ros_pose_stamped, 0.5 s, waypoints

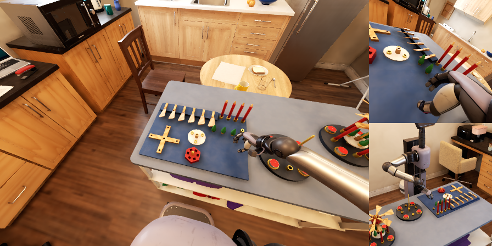R 443 -160 58, -10 29 -95, 95 32 0, 32, tips 13 17 104, 20 62 106, 6 61 105, -8 34 55. Base. Camera 122 14 606, 58 14 -81, 23 -97 0
pose: {position: {x: 0.4433, y: -0.1600, z: 0.0579}, orientation: {x: -0.575, y: -0.803, z: -0.090, w: 0.128}}
gripper: {position: 0.0323}
thumb: {thumb_x: 0.0126, thumb_y: 0.0166, thumb_z: 0.1043}
index: {index_x: 0.0201, index_y: 0.0618, index_z: 0.1055}
middle: {middle_x: 0.0055, middle_y: 0.0612, middle_z: 0.1051}
ring: {ring_x: -0.0081, ring_y: 0.0341, ring_z: 0.0554}
base: {forward: 0.0000, left: 0.0000, turn_left: 0.000}

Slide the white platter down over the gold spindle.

pose: {position: {x: 0.4823, y: 0.0202, z: 0.0586}, orientation: {x: -0.521, y: -0.814, z: -0.141, w: 0.215}}
gripper: {position: 0.0326}
thumb: {thumb_x: 0.0126, thumb_y: 0.0166, thumb_z: 0.1047}
index: {index_x: 0.0201, index_y: 0.0621, index_z: 0.1055}
middle: {middle_x: 0.0056, middle_y: 0.0617, middle_z: 0.1050}
ring: {ring_x: -0.0081, ring_y: 0.0341, ring_z: 0.0555}
base: {forward: 0.0000, left: -0.0002, turn_left: 0.000}
